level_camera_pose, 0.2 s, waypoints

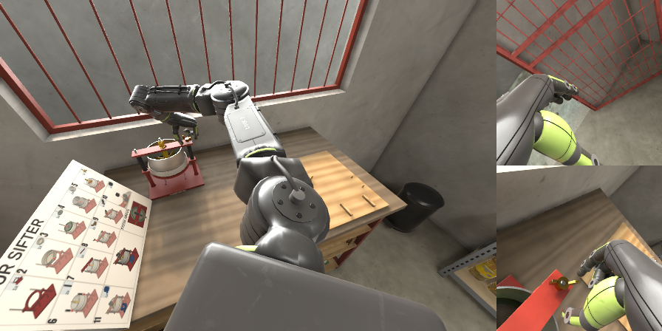R -240 415 618, 0 100 1, 78 -1 62, 30, tips 15 16 124, 15 78 126, 7 43 74, -10 41 65, -22 40 58. L -435 224 -313, -1 100 0, 99 1 -11, 96, tips 15 12 123, 21 -106 124, 4 -106 125, -13 -107 122, -28 -104 102. Base. Head -73 42. Camera 639, 0 67 74, 100 0 0
R440604405500600501578499562030t500500500i500500500m500500500r500500500l500500500 L391556172499600500599501489096t500500500i500500500m500500500r500500500l500500500 B500500500 E500500

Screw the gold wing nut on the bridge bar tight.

R438603397500600501578499562029m500500499r500499500 L391556172499600501599501489096
